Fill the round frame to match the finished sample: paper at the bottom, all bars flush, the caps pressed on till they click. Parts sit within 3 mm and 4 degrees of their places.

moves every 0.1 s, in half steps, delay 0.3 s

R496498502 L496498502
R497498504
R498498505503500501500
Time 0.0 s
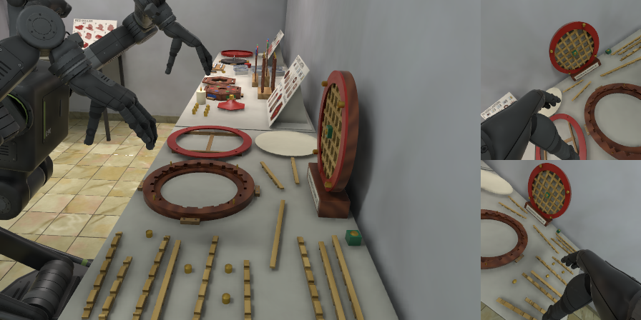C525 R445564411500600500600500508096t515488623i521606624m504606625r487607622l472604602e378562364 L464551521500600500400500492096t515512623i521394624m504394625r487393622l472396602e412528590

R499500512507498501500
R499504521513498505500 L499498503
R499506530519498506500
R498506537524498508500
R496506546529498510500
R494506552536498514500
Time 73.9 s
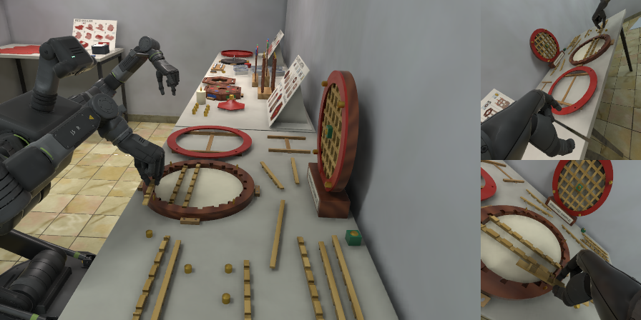C525 R448613466506600499600494498002t515534624i516556626m506545563r490542556l478542551e401580394 L427596628513598488427518566041t515492624i515415626m506456574r490460566l479461560e349604648

R501554557
R498554523
R499538503
R499516498
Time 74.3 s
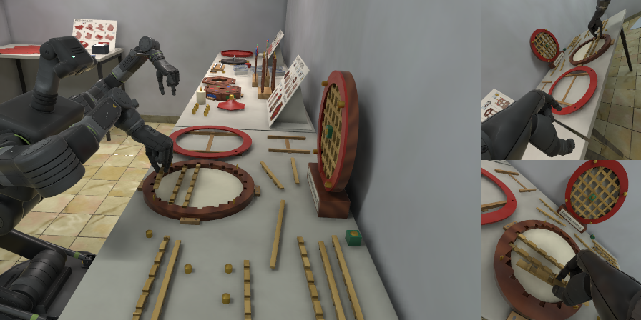C525 R448617488505600499600495498002t515534624i516556626m506545563r490542556l478542551e414577410 L427596628513598488427518566041t515492624i515415626m506456574r490460566l479461560e348604649

R499504498
R497500499
hold
hold
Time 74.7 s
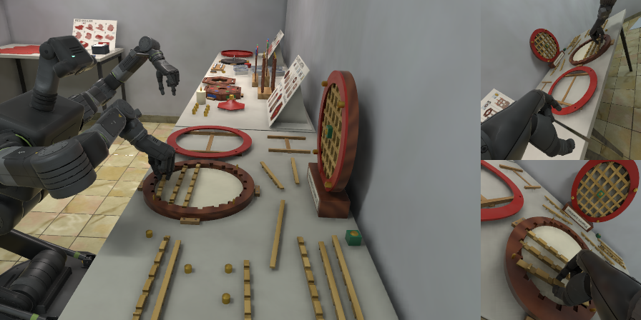C525 R449624489505600499600495498002t515534624i516556626m506545563r490542556l478542551e416580411 L427596628513598488427518566041t515492624i515415626m506456574r490460566l479461560e348604648

Rr500501500l501499501
hold
hold
Rl501499501
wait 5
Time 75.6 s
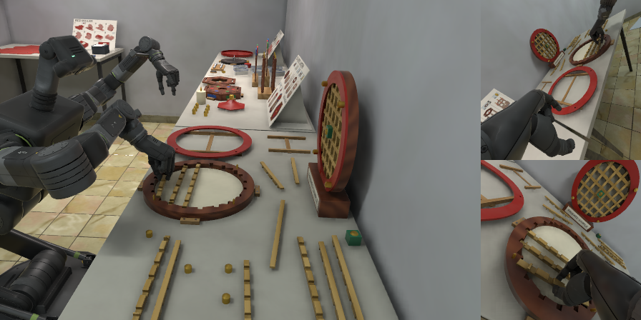C525 R449624489505600499600495498002t515534624i516556626m506545563r490543557l479540552e416580411 L427596628513598488427518566041t515492624i515415626m506456574r490460566l479461560e348604649

R499498498500504500500
R499494498497510499500
R499494498497510499500
R499498498
R499504498500502500500
R501504497
R501502497
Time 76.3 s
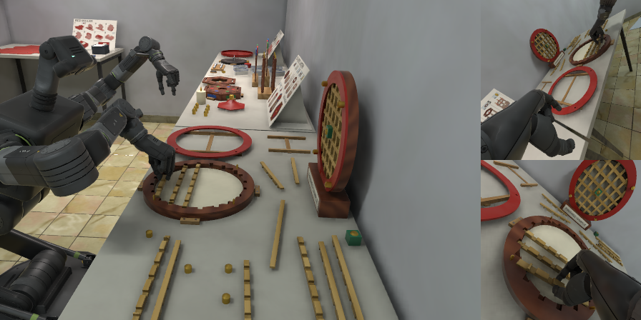C525 R449624489506600498600494493002t515534624i516556626m506545563r490543557l479540552e417579412 L427596628513598488427518566041t515492624i515415626m506456574r490460566l479461560e348604649

R498500496
R495500498
R494502501
hold
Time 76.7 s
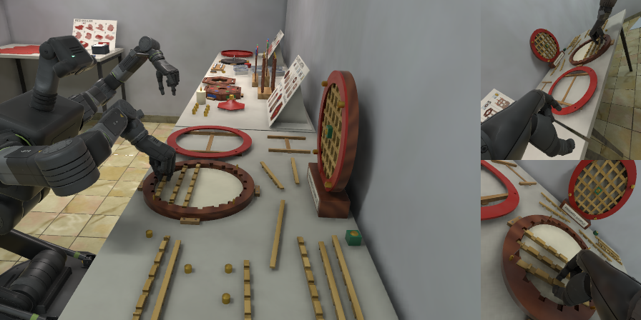C525 R449625489505600498600495492002t515534624i516556626m506545563r490543557l479540552e417580412 L427596628513598488427518566041t515492624i515415626m506456574r490460566l479461560e348604649

R498502501
hold
R501500497
R501502497
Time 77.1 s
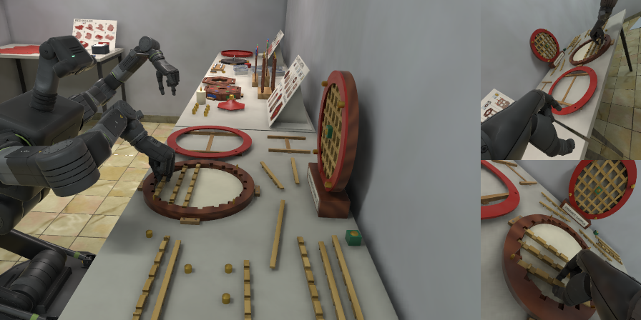C525 R449625489505600498600494492002t515534624i516556626m506545563r490543557l479540552e417580413 L427596628513598488427518566041t515492624i515415626m506456574r490460566l479461560e348604649

R498506496
R496508497
R496510497
R499508498
